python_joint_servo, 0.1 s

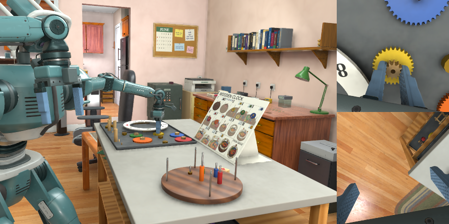R joints 140 51 -109 118 -60 91 -117, 363 -199 283, 12 0 -99, 0 100 0, 110. L joints 84 102 -98 70 -84 77 -21, 236 715 27, 0 0 -100, 22 -98 0, 21. Torso joints 322. Base. Camera 863 -779 424, -35 92 -17, 93 36 3
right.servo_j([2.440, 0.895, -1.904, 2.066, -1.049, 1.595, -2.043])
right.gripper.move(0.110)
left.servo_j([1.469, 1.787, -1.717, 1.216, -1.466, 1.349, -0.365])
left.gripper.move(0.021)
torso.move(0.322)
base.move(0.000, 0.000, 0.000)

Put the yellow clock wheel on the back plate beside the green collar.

right.servo_j([2.440, 0.897, -1.904, 2.066, -1.050, 1.595, -2.043])
left.servo_j([1.472, 1.807, -1.651, 1.276, -1.500, 1.409, -0.318])
left.gripper.move(0.000)
